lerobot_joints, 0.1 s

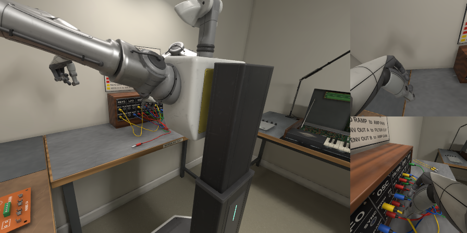R joints 108 26 -113 94 -99 87 9, 610 -80 132, 49 3 -87, -1 -100 -4, 5, tips 17 35 122, 18 66 124, 7 47 78, -11 44 68. L joints 135 108 -122 123 -98 64 -106, 499 375 335, 12 -23 -97, -89 -47 0, 5, tips 17 -35 122, 18 -66 124, 7 -47 80, -11 -43 71. Torso joints 750. Base. Camera -346 495 451, 70 -64 -32, -65 -75 6
{"right_j1.pos": 107.6, "right_j2.pos": 26.1, "right_j3.pos": -112.6, "right_j4.pos": 93.8, "right_j5.pos": -99.5, "right_j6.pos": 86.8, "right_j7.pos": 8.7, "right_grip.pos": 5, "right_thumb_x.pos": 17.2, "right_thumb_y.pos": 35.4, "right_thumb_z.pos": 122.3, "right_index_x.pos": 18.3, "right_index_y.pos": 66.1, "right_index_z.pos": 124.2, "right_middle_x.pos": 6.8, "right_middle_y.pos": 46.8, "right_middle_z.pos": 77.6, "right_ring_x.pos": -11.1, "right_ring_y.pos": 44.3, "right_ring_z.pos": 68.5, "left_j1.pos": 135.5, "left_j2.pos": 108.3, "left_j3.pos": -122.0, "left_j4.pos": 123.2, "left_j5.pos": -98.2, "left_j6.pos": 64.2, "left_j7.pos": -106.1, "left_grip.pos": 5, "left_thumb_x.pos": 17.2, "left_thumb_y.pos": -35.3, "left_thumb_z.pos": 122.3, "left_index_x.pos": 18.4, "left_index_y.pos": -66.3, "left_index_z.pos": 123.9, "left_middle_x.pos": 7.0, "left_middle_y.pos": -46.5, "left_middle_z.pos": 79.9, "left_ring_x.pos": -10.5, "left_ring_y.pos": -43.1, "left_ring_z.pos": 71.5, "t1.pos": 749.9, "forward.pos": 0.0, "left.pos": 0.0, "turn_left.pos": 0.0}

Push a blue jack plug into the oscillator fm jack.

{"right_j1.pos": 107.6, "right_j2.pos": 26.1, "right_j3.pos": -112.6, "right_j4.pos": 93.7, "right_j5.pos": -99.4, "right_j6.pos": 86.8, "right_j7.pos": 8.7, "right_grip.pos": 0, "right_thumb_x.pos": 18.1, "right_thumb_y.pos": 40.3, "right_thumb_z.pos": 122.4, "right_index_x.pos": 19.3, "right_index_y.pos": 60.1, "right_index_z.pos": 124.2, "right_middle_x.pos": 6.3, "right_middle_y.pos": 47.1, "right_middle_z.pos": 80.7, "right_ring_x.pos": -11.1, "right_ring_y.pos": 43.1, "right_ring_z.pos": 71.7, "left_j1.pos": 135.5, "left_j2.pos": 108.3, "left_j3.pos": -122.0, "left_j4.pos": 123.2, "left_j5.pos": -98.2, "left_j6.pos": 64.1, "left_j7.pos": -106.1, "left_grip.pos": 5, "left_thumb_x.pos": 17.0, "left_thumb_y.pos": -35.5, "left_thumb_z.pos": 122.2, "left_index_x.pos": 18.3, "left_index_y.pos": -65.9, "left_index_z.pos": 123.8, "left_middle_x.pos": 7.0, "left_middle_y.pos": -46.7, "left_middle_z.pos": 79.9, "left_ring_x.pos": -10.6, "left_ring_y.pos": -43.2, "left_ring_z.pos": 71.2, "t1.pos": 749.9, "forward.pos": 0.0, "left.pos": 0.0, "turn_left.pos": 0.0}
